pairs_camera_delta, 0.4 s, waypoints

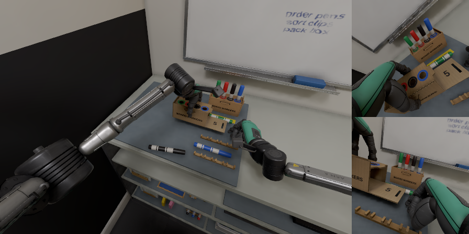R 216 59 603, -31 18 93, 36 -89 29, 0, tips 21 44 80, 18 48 125, 6 44 74, -10 40 66, -22 38 59. L 69 -36 600, 2 67 74, -40 68 -61, 69, tips 15 -9 124, 24 -95 127, 6 -92 125, -10 -43 55, -22 -42 51. Base. Head -2 36. Camera 491, 0 -72 -69

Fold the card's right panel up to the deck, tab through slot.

R: position x=-11 y=-4 z=+2 rotation rx=+0.0 ry=-0.2 rz=+0.5 thumb thumb_x=+0 thumb_y=+0 thumb_z=+0 index index_x=+0 index_y=+0 index_z=+0 middle middle_x=+0 middle_y=+0 middle_z=+1 ring ring_x=+0 ring_y=+0 ring_z=+0 little little_x=+0 little_y=+0 little_z=+0 | L: position x=-1 y=+4 z=-1 rotation rx=+1.3 ry=+1.5 rz=-0.6 grip=-15 thumb thumb_x=+0 thumb_y=-19 thumb_z=-2 index index_x=+0 index_y=+5 index_z=+1 middle middle_x=+0 middle_y=+17 middle_z=-2 ring ring_x=+0 ring_y=+1 ring_z=+0 little little_x=+1 little_y=+0 little_z=+0 | base forward=+0 left=+0 turn_left=+0.0
